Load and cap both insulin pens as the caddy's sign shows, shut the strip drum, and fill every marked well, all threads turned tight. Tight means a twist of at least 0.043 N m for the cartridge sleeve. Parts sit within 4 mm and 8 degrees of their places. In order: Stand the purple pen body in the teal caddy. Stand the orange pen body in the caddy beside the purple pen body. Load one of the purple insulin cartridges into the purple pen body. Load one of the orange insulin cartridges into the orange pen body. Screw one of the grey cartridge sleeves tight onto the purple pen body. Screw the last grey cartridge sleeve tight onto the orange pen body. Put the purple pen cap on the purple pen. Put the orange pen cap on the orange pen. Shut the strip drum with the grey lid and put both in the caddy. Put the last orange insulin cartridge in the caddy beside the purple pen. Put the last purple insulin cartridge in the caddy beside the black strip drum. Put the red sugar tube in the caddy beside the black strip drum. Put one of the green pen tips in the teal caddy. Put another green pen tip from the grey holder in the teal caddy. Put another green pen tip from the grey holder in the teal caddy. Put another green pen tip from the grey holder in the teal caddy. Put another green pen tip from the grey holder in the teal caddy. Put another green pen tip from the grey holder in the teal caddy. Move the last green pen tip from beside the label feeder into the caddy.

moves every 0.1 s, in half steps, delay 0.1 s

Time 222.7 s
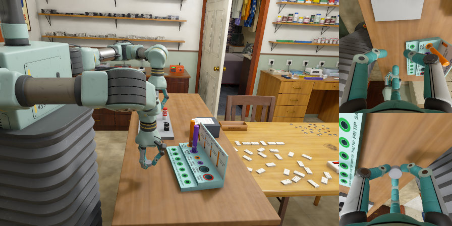C522 R483631440500600500401500485025t500479646i518510646m482509646e474540379 L486595507499600495584504554043t500529647i525485646m474486647e440538561

R498552499
R496540499m510495496 L497498500
R496528499
R497516498
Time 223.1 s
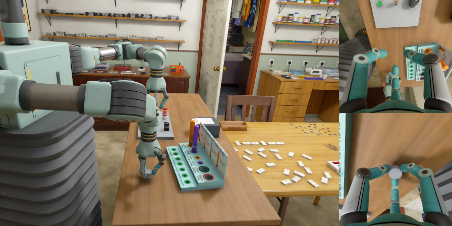C522 R483640440499600500401499484025t500479646i518510646m482510646e473546380 L486596508500600500584500554043t500529647i525485646m474486647e440538561

R498510499
hold
R498502499
hold
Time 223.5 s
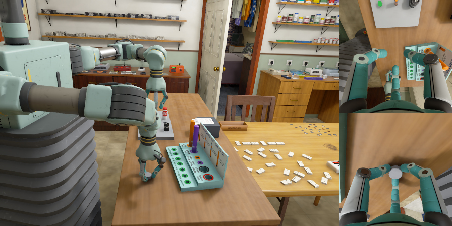C522 R483643440500600500401500485026t500479646i518510646m482510646e473547380 L486596508500600500584500554043t500529647i525485646m474486647e440538561

R497498498
hold
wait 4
L495496496
Ri490492495
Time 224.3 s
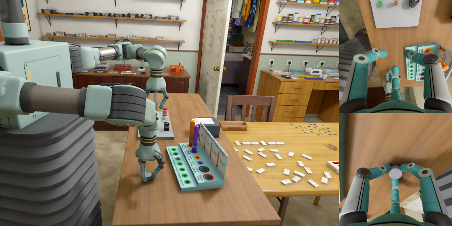C522 R483643440500600500401500484026t500479646i518510646m482510646e473547380 L486596508500600500584501554043t500529647i525485646m474486647e440538561

hold
hold
R500498497
Rt500506497i492494496m508495496
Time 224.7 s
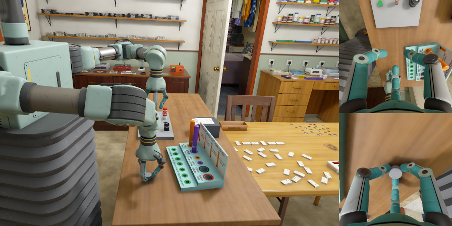C522 R484643440500600500401500484026t500479646i519510646m482510646e473547380 L486596508500600500584500554043t500529647i525485646m474486647e440538561

Rt500502499i497498499m503498499
R497498498t500499500i501501500m499500500
Rt500498500i502501500m498501500 L497498498
Rt500497500i503502500m497502500
